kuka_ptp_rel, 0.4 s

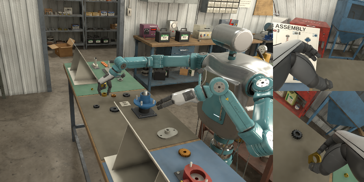R joints 88 40 -72 57 61 -60 26, 707 -364 52, 0 -1 -100, 99 -12 0, 14, tips 15 26 124, 15 67 125, 7 44 64. L joints 61 43 -21 118 57 -80 80, 563 176 234, 23 -73 -64, -96 -29 0, 70, tips 15 -4 125, 21 -90 126, 4 -90 125. Torso joints 259. Base. Camera 1004 925 657, -34 -85 -40, -94 35 6

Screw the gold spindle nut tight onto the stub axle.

R: PTP_REL {A1 0.89, A2 4.84, A3 0.51, A4 9.55, A5 10.03, A6 -1.19, A7 -13.39}
R: GRIP(0.1)
R: SET_middle({middle_x 0.0, middle_y 1.0, middle_z -0.6})
L: GRIP(70.6)
